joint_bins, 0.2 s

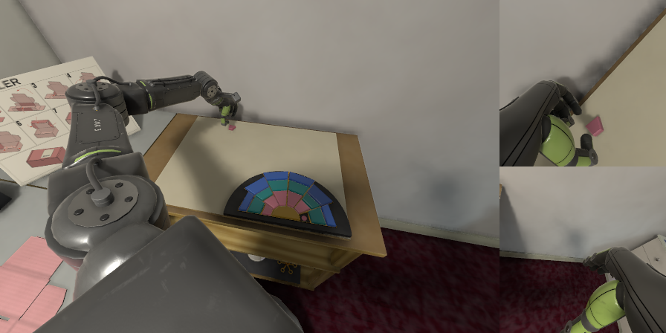R joints 77 42 -47 107 -123 103 -133, 520 -205 257, 0 0 -100, 100 0 0, 96, tips 15 -12 123, 21 106 124, 4 106 125, -13 107 122, -28 104 102. L joints 80 80 -93 77 78 -43 21, 501 584 53, -1 0 -100, -95 -31 1, 18, tips 17 -23 107, 17 -69 108, 6 -44 74, -10 -40 66, -22 -39 59. Torso joints 310. Base. Head 44 49. Camera 78 56 536, 47 46 -75, 70 -72 0

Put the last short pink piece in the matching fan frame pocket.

127 128 128 128 128 128 128 255 128 128 128 128 128 128 128 128 128 128 128 128 128 128 128 135 123 112 124 126 137 135 42 128 126 128 128 129 128 127 128 128 128 128 128 128 128 128 129 128 128 128 128 128
